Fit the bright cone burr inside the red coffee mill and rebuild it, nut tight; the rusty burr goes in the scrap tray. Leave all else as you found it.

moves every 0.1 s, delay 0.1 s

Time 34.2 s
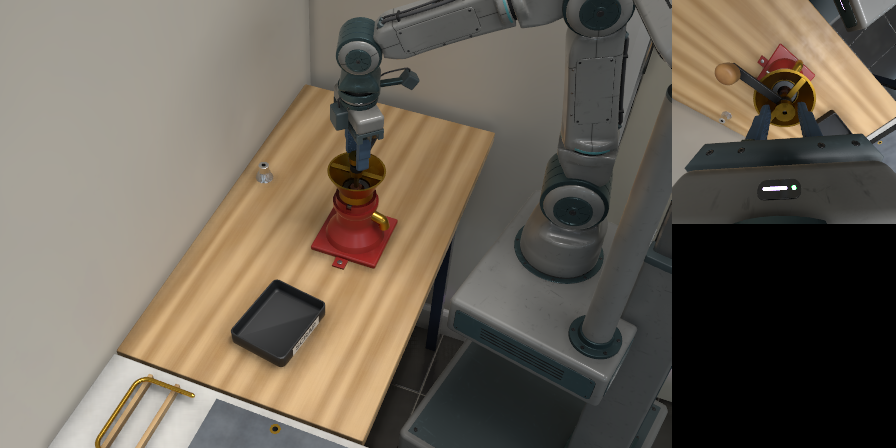C546 R515743529500600500535500406039e597656521

R500500500
hold
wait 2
R500500500500477500500
R500500500500454500500
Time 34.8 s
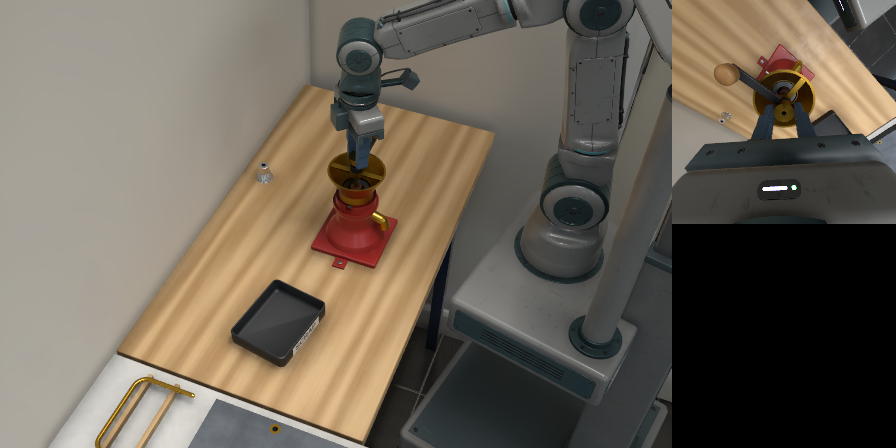C546 R515743529500600500535500406028e597656521

R500499500500445500500
R500499500500444500500
R500499500500444500500
R500499500500444500500
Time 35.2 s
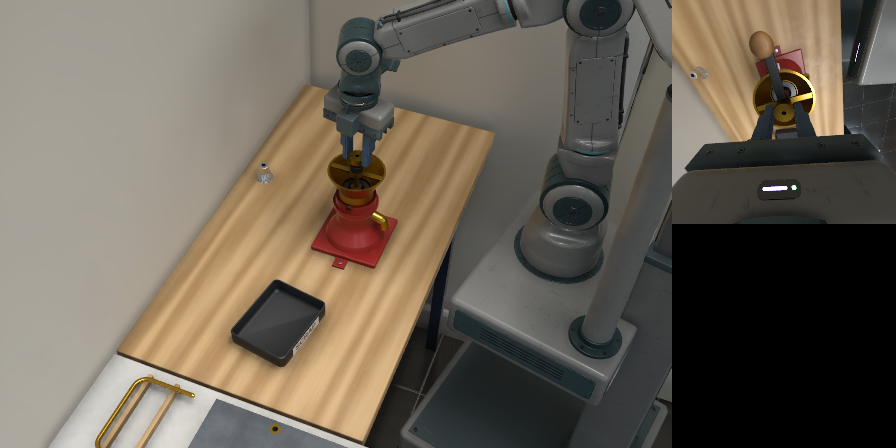C546 R515743529500600500589500454028e598656521

R500499500500444500500
R500499500500444500500
R501499500500444500500
R501499500500444500500
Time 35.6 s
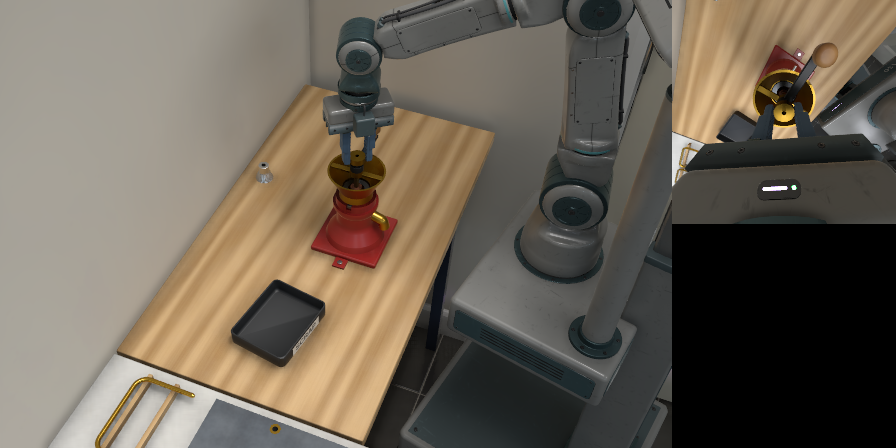C546 R514743529500600500594500534028e597656521

R501499500500445500500
R501498500500445500500
R501498500500444500500
R501498500500444500500
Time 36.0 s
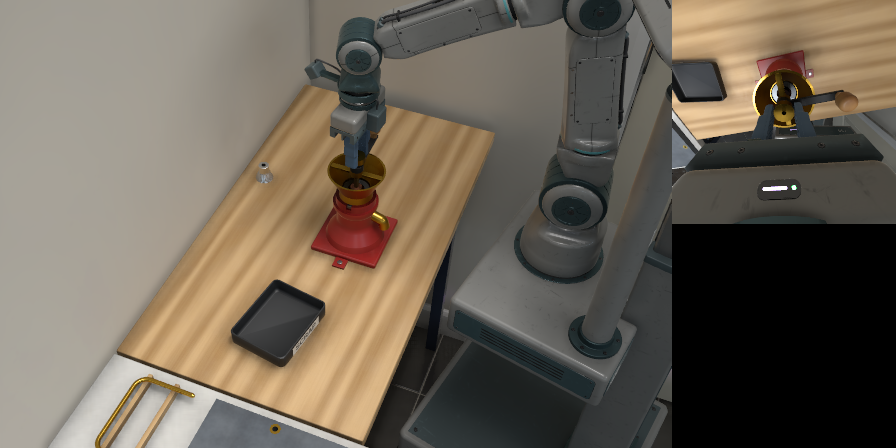C546 R514743529500600500539500592028e598656521

R501498501500444500500
R501498501500444500500
R501498501500444500500
R501498501500444500500
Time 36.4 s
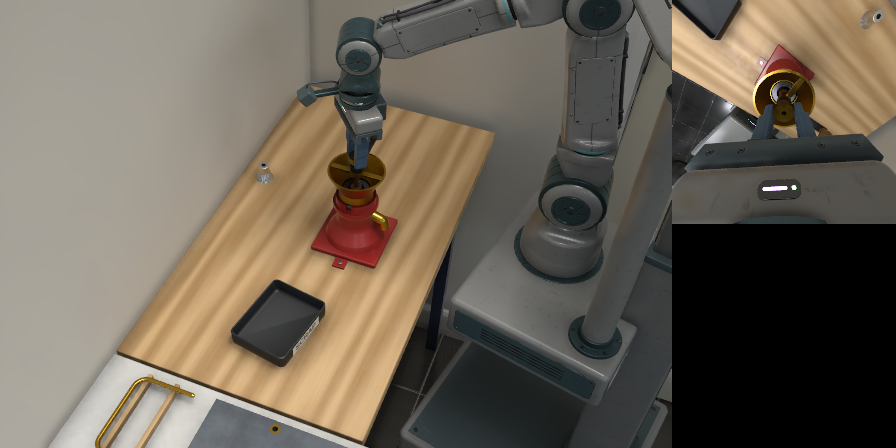C546 R514743529500600500459500591028e597656521

R501498501501444500500
R501498501501444500500
R501497501500444500500
R501497501500445500500
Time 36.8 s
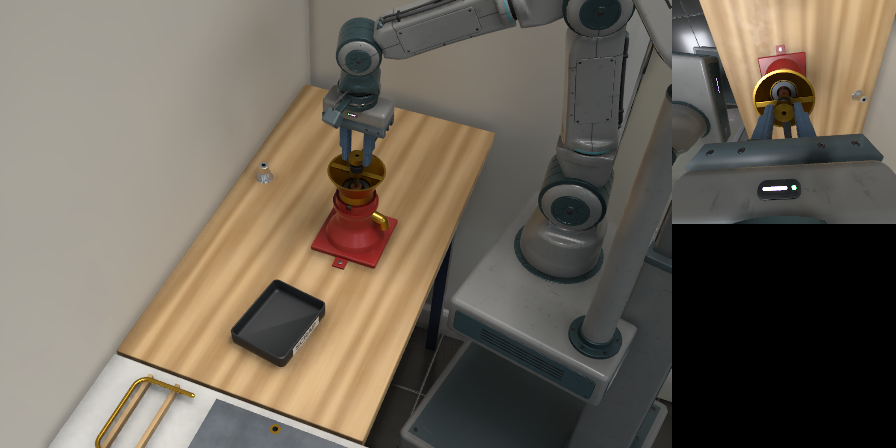C546 R514743529500600500405500531028e598656521

R501497501500445500500
R500497501500444500500
R500497501500444500500
R500497501500448500500
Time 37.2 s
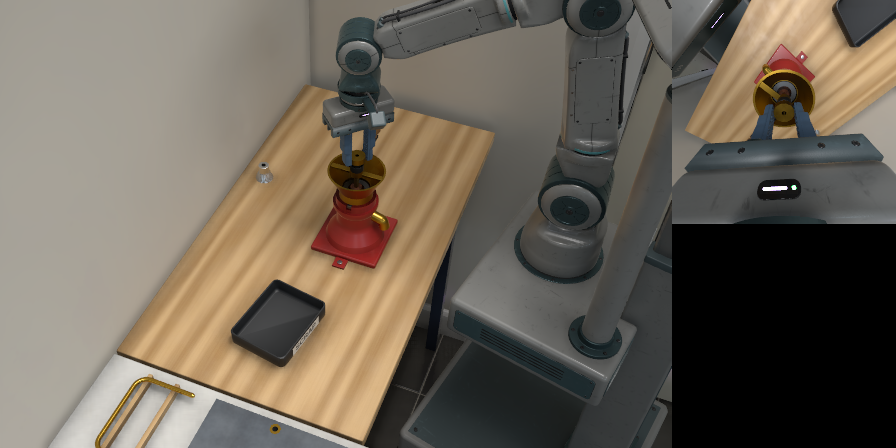C546 R515743529500600500412500452028e598656521

R500500501500467501500
R500500501500487501500
hold
hold
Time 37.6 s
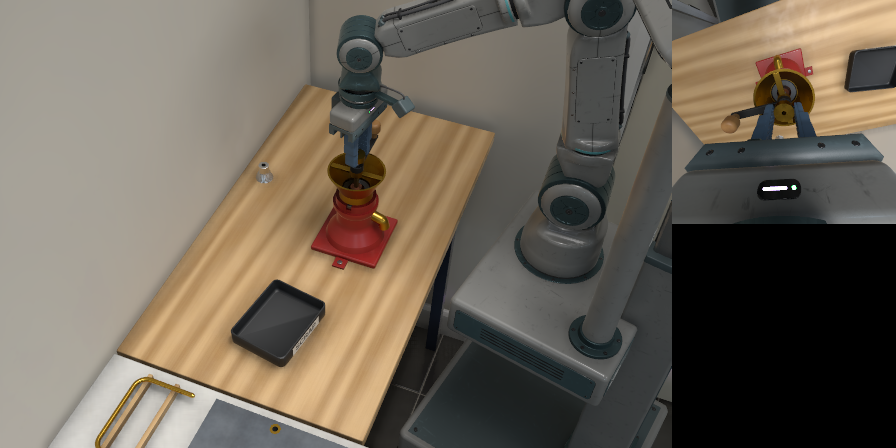C546 R515742529500600500446500416028e598656521

R500492500501502500500
R498484500
R493483497500504500500
R485488493499507500500
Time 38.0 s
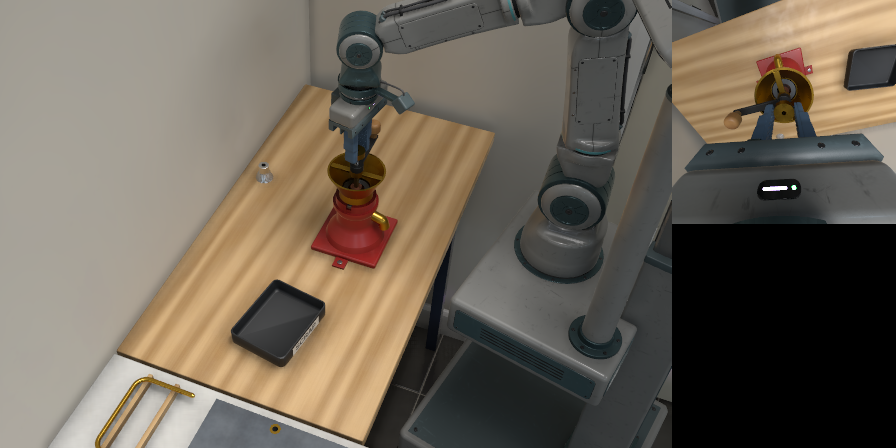C546 R514739529500600500445500416028e599656521

R471498488500510500500
R460509483500513500500
R455520480500515500500
R457527481500516500500
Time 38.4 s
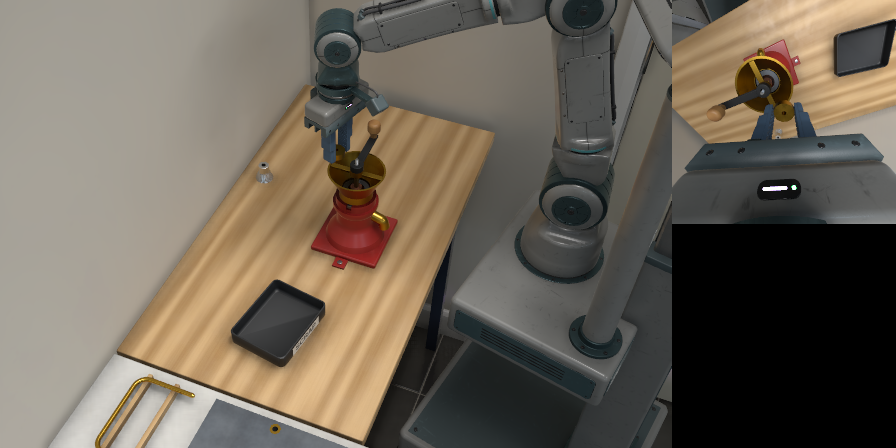C546 R503738524500600500434500425028e588658523

R461535483500516500500e455516501
R465542485500516501500
R472547487500515501500
R479550491500516501500
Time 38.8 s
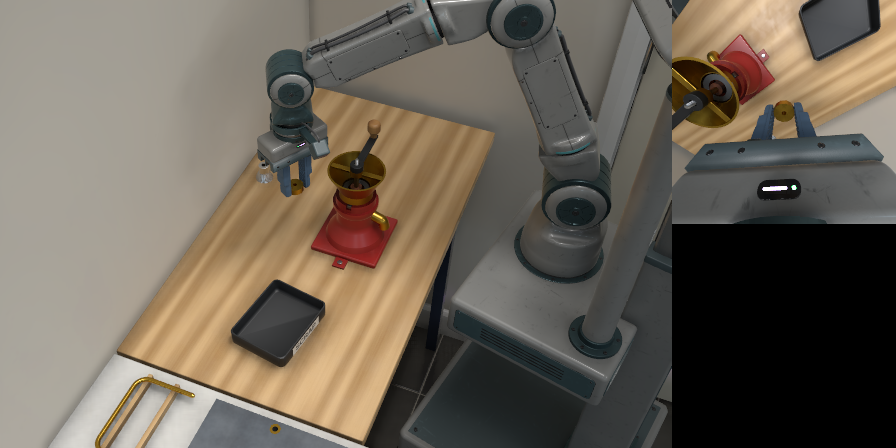C546 R486752516501600500418501442028e569665525

R485553494500516501500
R490554496500515500500
R495548498500514500500
R498541499500511501500
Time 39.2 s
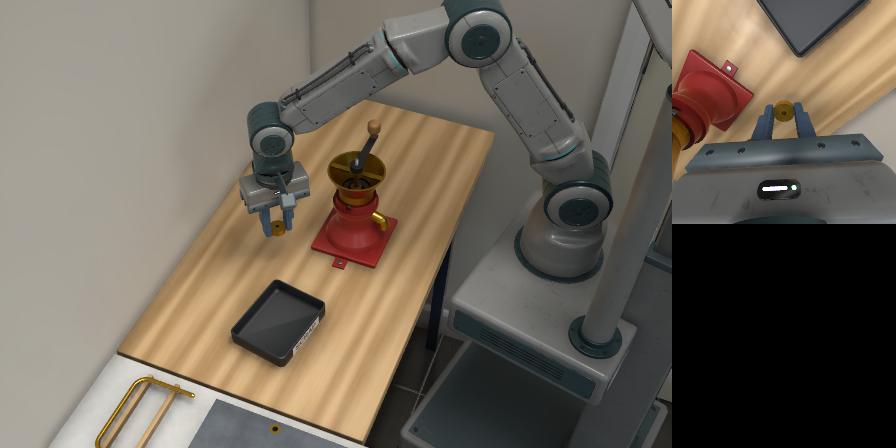C546 R479774513500600500407501463028e555673524

R499530500500506501500
R500522500
R500515500
R501509500
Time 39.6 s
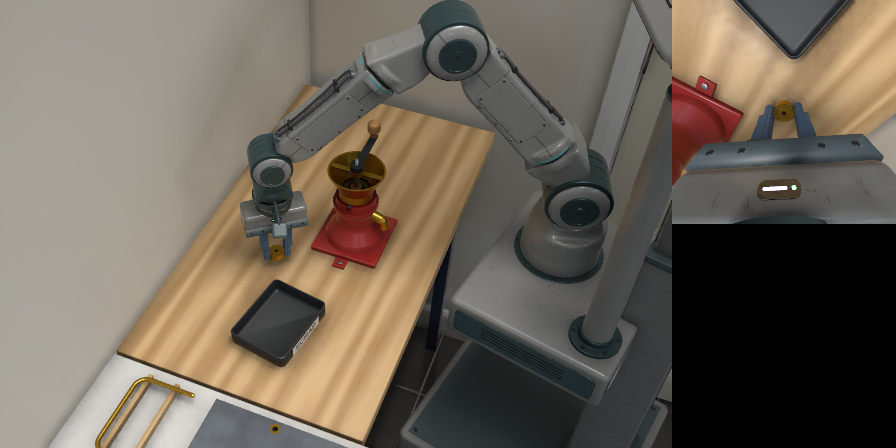C546 R478789513500600500404500473028e548678524

R501504500
hold
hold
R500500500
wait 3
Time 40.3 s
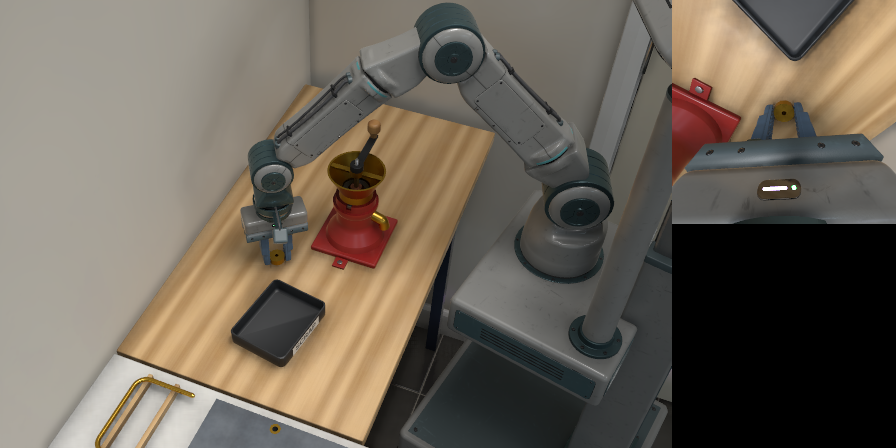C546 R478791513500600500404500473028e547679524

R500500500500500500514
hold
hold
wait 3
R500492500
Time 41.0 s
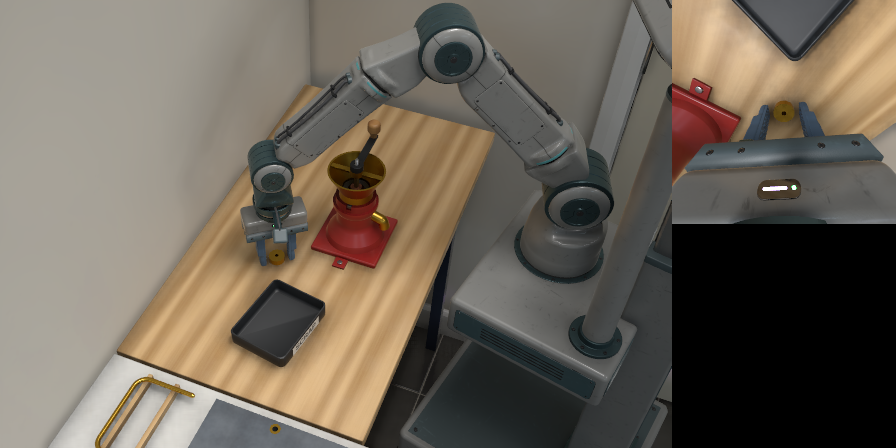C546 R478791513500600500404500473042e547679524

R501482501500501500500
R501469501500504500500
R501458501500508500496
R504450501500511500500
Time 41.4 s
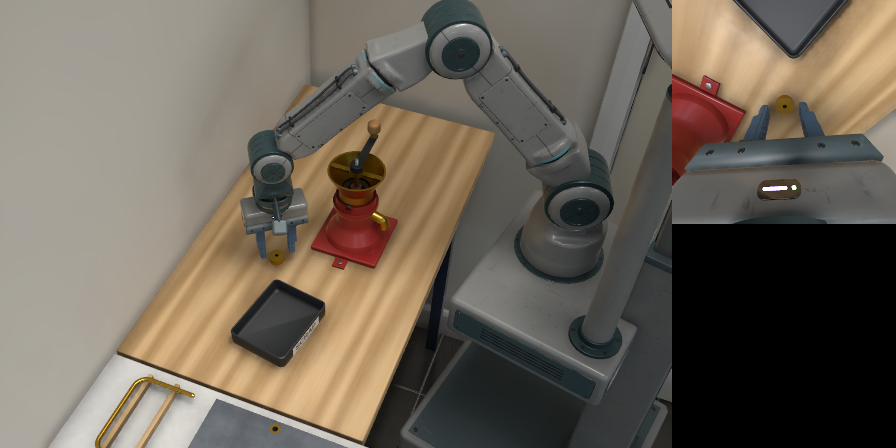C546 R478784513500600500403500475042e551676524

R508447503500514500500
R511446505500515500500
R516447507500514500500
R522450510500514500500
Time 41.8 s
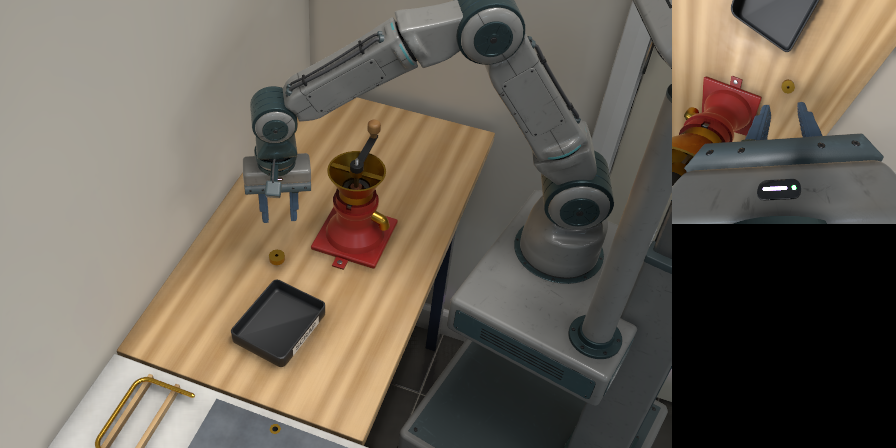C546 R481762514500600500400500494038e562668522

R529455513500514499500
R536462516500514499500
R541470518500514500500
R546479520500514500500
